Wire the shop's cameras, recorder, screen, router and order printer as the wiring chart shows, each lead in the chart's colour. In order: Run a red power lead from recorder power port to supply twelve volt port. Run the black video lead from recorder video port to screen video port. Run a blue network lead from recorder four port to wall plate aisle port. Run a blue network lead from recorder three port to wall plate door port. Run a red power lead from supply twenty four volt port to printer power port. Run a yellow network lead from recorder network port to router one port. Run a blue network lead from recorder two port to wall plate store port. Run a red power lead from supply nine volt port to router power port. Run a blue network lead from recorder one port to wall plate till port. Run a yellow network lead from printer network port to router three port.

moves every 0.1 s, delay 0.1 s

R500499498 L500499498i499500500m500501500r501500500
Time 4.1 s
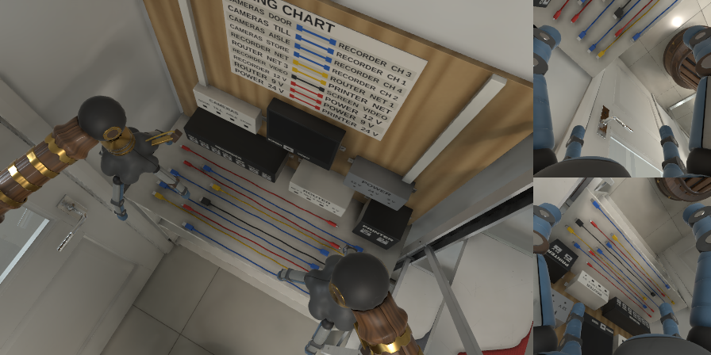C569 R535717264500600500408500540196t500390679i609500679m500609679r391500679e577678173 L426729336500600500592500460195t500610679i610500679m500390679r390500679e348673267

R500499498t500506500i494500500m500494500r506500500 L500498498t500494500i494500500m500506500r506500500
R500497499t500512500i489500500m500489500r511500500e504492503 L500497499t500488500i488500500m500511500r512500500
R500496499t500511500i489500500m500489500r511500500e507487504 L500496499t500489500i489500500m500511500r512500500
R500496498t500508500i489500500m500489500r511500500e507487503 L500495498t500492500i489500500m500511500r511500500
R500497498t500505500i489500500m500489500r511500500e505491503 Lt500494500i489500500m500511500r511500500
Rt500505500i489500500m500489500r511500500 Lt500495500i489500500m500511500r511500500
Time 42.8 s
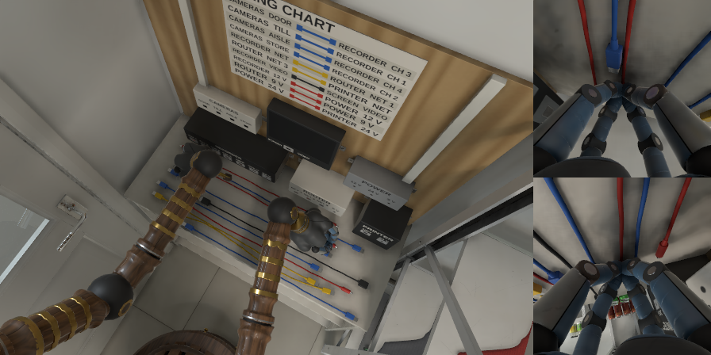C569 R550811316554584492583448520001t500490680i510499680m500511680r490500681e488751219 L433811382462584539533551421000t500509680i510501680m500490681r489500681e406751265

Rt500526483i463500472m500462472r540500472 Lt500481489i472499483m500528483r528500482
Rt500526482i462500471m499462471r540500470 Li472499482m500529482
Rt500527481i461500470m499461470r541499469 Lt500480488i471499481m500530481r530500481
Rm499460469r541499468 Lt500480487i470499480m500530480r531500480
Rt500528480i460500468m499459468r542499467 Lt500479486i469499479m500531478r531500478
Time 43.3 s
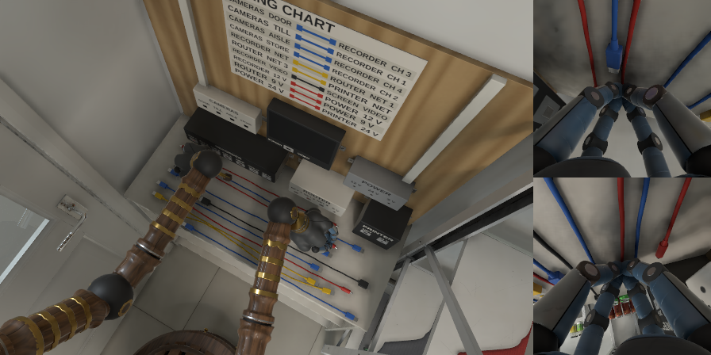C569 R549811316554584492583448520000t500491680i509500680m501510680r492501682e488751219 L433811382462584539533551421000t500509680i509501681m500490681r490500681e406751265

Rt500529480i459500467m499459467r543499466 Lt500478486i469499478m500532477r532500477
Rt500529479m499458466 Li468499478m500533477r533500477
Rt500530479i458500466r544499465 Lt500477485i467499476m500533476r534500476
Ri457500465m499457465r545499464 Li466499475m500534475r534500475
Rt500531478i456500464m499456464r546499463 L499498499t500476484i465499475m500535475r535500475
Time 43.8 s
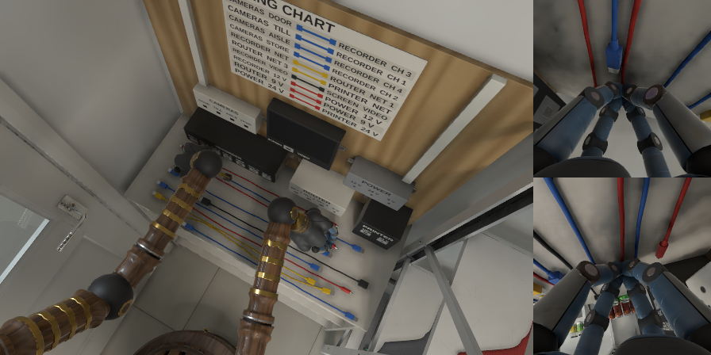C569 R549811316554584492583448520000t500491680i509500680m501510680r492501681e488751219 L433811382462584539533551421000t500509680i509501681m500491681r490500681e406751265

R500498499t500531477i456500463m499455463r546499462 Li464499474m500536474r536500474
Rt500532477i455500462m499455462r547499461 L499498499t500475483i464499473m500537473r537500473
R500498499t500532476i455500461m499454461r548500460 Lt500474482i463499472m500537472r537500472
Rt500533476i454500460m499453460r549500459 L500498499i462499471m500538471r538500471
R500498498t500533475i454500459m499453459r549499458 L500497499t500473481m500539470r539500470
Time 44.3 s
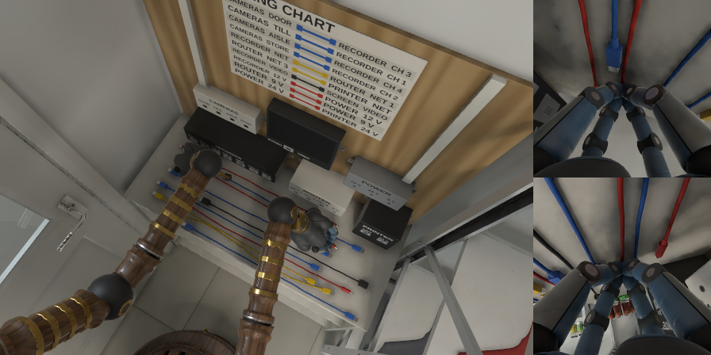C569 R549810316554584492583448520000t500491680i509500680m501510680r492501681e488751219 L433811382462584539533551421000t500509680i508501681m500491681r490500681e406751265

R500498498 Li461499470m500540469r540500469
R500495499 L500495498t500472480i460499468m500540468r540500468
R499491500 L501491498t500471480i459499468m500541468r541500468
R498489500 L501489498i458499467m500542467r542500467
R498488500 L501488498t500470479i458500466m500543466r543500466
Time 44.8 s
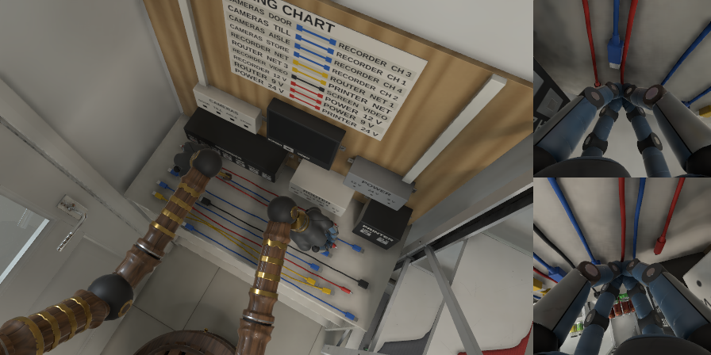C569 R549808316554584493583448520000t500491680i509500680m501510680r492501681e488751219 L433808382462584539533551421000t500509680i508500681m500491681r490500681e406751265

R499488500 L501488499t500470478i457500465m500543465r543500465
R499488500 L501488499t500469478i456500464m500544464r544500464
R499491499 L501490499500499500500t500469477i456500463m500545463r545500463
R499495499 Lt500468476i455500462m500545462r545500462
Li454500461m500546461r546500461
